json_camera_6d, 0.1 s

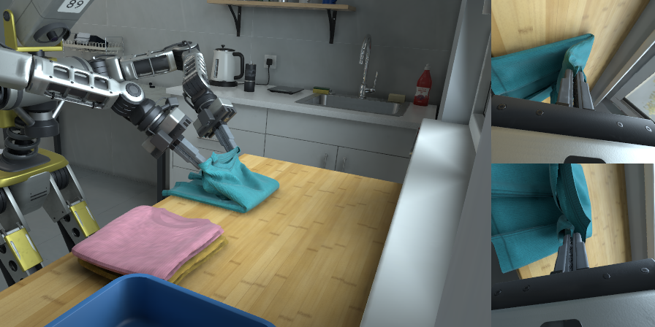R -104 -3 947, 73 66 20, 66 -58 -48, 2. L -37 -40 1074, 47 82 -33, 66 -58 -49, 4. Base. Camera 386, 6 -95 -31
{"right": {"position": [-0.104, -0.003, 0.947], "rotation": [0.200, -0.485, 0.851, 0.657, -0.578, -0.483], "gripper": 0.002}, "left": {"position": [-0.037, -0.040, 1.074], "rotation": [0.589, -0.008, 0.808, 0.658, -0.575, -0.486], "gripper": 0.004}, "base": [0.000, 0.000, 0.000]}

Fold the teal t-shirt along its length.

{"right": {"position": [-0.114, 0.004, 0.949], "rotation": [0.194, -0.477, 0.857, 0.641, -0.600, -0.479], "gripper": 0.000}, "left": {"position": [-0.048, -0.032, 1.076], "rotation": [0.594, -0.009, 0.804, 0.642, -0.597, -0.481], "gripper": 0.000}, "base": [0.000, 0.000, 0.000]}
